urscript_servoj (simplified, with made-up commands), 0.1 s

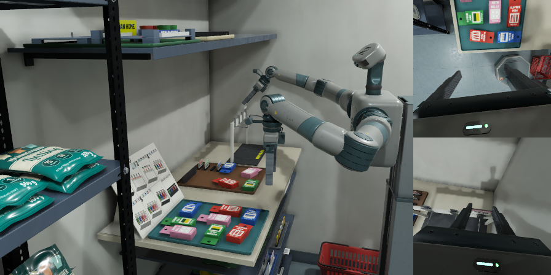R joints 97 72 -81 61 -91 65 -7, 716 -747 314, 65 -5 -76, -8 -100 0, 59. L joints 103 79 -83 120 102 -105 43, 443 459 268, 0 0 -100, 0 -100 0, 128. Torso joints 748. Base. Camera 333 1854 788, 23 -94 -26, -97 -24 -2
right: servoj([1.7017, 1.2546, -1.4204, 1.0669, -1.5868, 1.1278, -0.1215])
right: rq_move(137)
left: servoj([1.7923, 1.3778, -1.4523, 2.0892, 1.7791, -1.8386, 0.7438])
left: rq_move(0)
set_torso([0.748])
set_base([0.000, 0.000, 0.0000])

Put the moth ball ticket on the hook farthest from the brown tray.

right: servoj([1.6788, 1.2746, -1.4170, 1.0930, -1.5727, 1.0912, -0.1242])
right: rq_move(143)
set_base([0.000, 0.000, -0.0001])
